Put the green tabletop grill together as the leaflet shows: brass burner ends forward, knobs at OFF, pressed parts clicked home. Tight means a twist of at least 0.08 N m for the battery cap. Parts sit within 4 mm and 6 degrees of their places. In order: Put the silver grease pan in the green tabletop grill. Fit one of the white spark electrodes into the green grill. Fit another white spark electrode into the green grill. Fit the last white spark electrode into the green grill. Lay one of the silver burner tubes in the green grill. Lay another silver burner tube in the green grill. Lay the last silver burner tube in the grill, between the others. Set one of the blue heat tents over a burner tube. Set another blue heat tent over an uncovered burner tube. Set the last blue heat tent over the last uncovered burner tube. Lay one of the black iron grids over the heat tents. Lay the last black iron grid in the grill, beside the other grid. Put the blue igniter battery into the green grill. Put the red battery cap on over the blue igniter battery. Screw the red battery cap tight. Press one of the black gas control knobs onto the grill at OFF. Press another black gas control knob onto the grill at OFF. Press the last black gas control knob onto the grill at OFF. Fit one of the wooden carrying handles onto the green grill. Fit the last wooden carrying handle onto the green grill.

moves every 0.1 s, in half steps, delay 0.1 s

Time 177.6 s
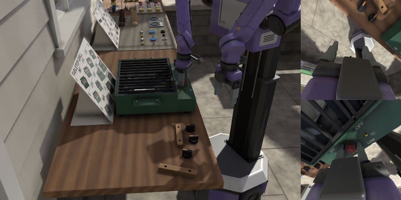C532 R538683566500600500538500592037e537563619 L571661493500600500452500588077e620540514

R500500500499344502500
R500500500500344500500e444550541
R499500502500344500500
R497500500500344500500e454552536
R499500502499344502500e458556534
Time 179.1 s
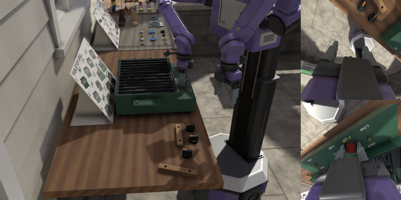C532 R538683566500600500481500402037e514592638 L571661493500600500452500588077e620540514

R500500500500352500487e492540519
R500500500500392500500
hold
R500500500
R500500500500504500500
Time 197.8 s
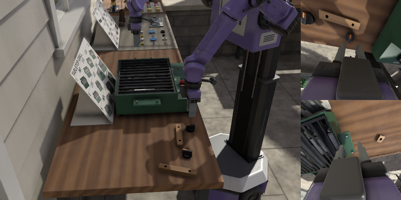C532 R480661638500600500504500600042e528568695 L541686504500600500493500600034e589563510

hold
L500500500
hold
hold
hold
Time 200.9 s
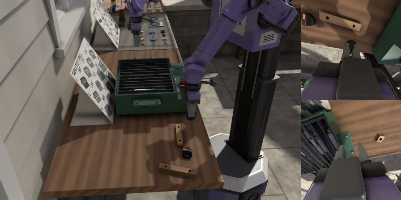C532 R480661638500600500504500600042e528568695 L541685504500600499493501600011e590562510

L502404501
L500442500
L500472500
hold
hold
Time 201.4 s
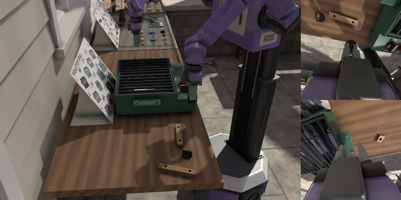C532 R480661638500600500504500600042e528568695 L541666504500600500493500600011e599551512

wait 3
L501500498
hold
hold
B500500497
B501500487
B502500473
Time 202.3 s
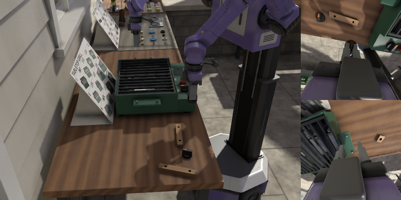C532 R480661639500600500504500600042e529568696 L540666504500600500494500600011e598551512

L498500503 B504500460
R498502506 B505500449
B506500440
L499500502 B506500433
B506500428
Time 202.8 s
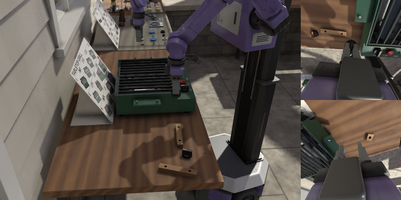C532 R483661661500600500520500598042e541568709 L522666518500600500510500600011e581551517

R502498501 B506499425
B506499425
B506499428
B505499435
L500500500 B504499443
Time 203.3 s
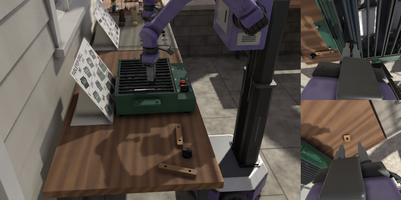C532 R498661696500600500546500589042e567568727 L497666549500600499536500593011e553551531

L501500498502500501500 B503499454
B503500465
R500500497 B502500479
R498500496 L501500496
hold
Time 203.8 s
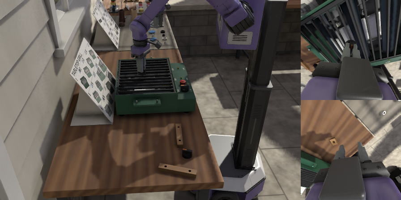C532 R511661714500600500559500581042e583568734 L487666569500600500550500587011e540551542

hold
hold
R500500500
hold
hold
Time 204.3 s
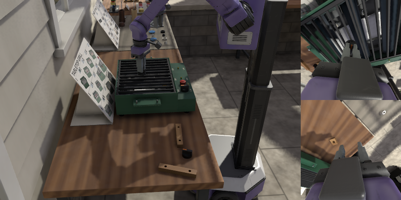C532 R511661714500600500559500581042e583568734 L487666568500600500550500586011e540551542

hold
hold
Le499502492
Le496512468
Le494524444
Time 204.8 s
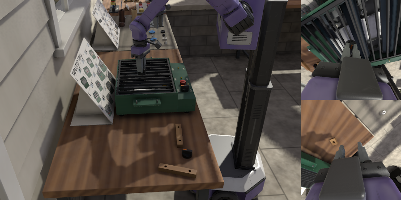C532 R511661714500600500559500581042e583568734 L487666568500600500550500586011e540552541

L500500500e492536425
Le493544418
Le494552417
L517500515500494500500e497536443
L541502535500484500500e502508484
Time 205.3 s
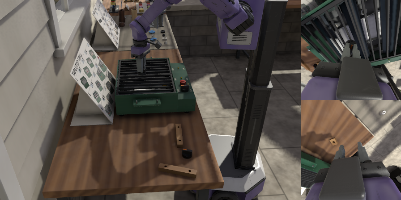C532 R511661714500600500559500581042e583568734 L487666568500600500550500586011e539558528

L575502564500474500500e507474527
L603504587500466500500e512454563
L619506601500460500500e515444585
L627508604500456500500e518444602
L629508605501456498500
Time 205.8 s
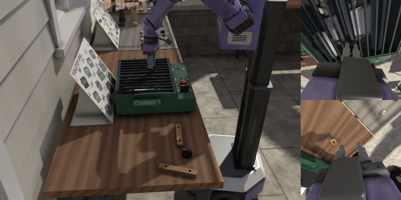C532 R511661714500600500559500581042e583568734 L502667581499600500534500594011e540554533

L629508605501456498500
L627514601501458498500
L620522597501460498500e533478622
L594536575501468498500e520498606
L561552549501478498500e503516588
